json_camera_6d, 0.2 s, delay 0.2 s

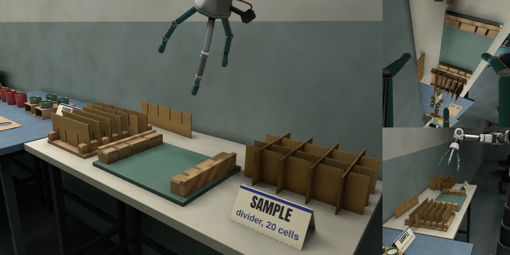R 7 -150 779, -26 70 67, -83 19 -52, 175, tips 0 -96 200, 83 48 200, -83 48 200. Camera 380, 1 -95 -30
{"arm": {"position": [0.007, -0.150, 0.779], "rotation": [0.491, 0.687, -0.535, -0.833, 0.191, -0.520], "gripper": 0.175, "thumb": [0.000, -0.096, 0.200], "index": [0.083, 0.048, 0.200], "middle": [-0.083, 0.048, 0.200]}}

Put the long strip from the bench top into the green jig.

{"arm": {"position": [-0.030, -0.221, 0.851], "rotation": [0.563, 0.710, -0.424, -0.764, 0.252, -0.594], "gripper": 0.175, "thumb": [0.000, -0.096, 0.200], "index": [0.083, 0.048, 0.200], "middle": [-0.083, 0.048, 0.200]}}
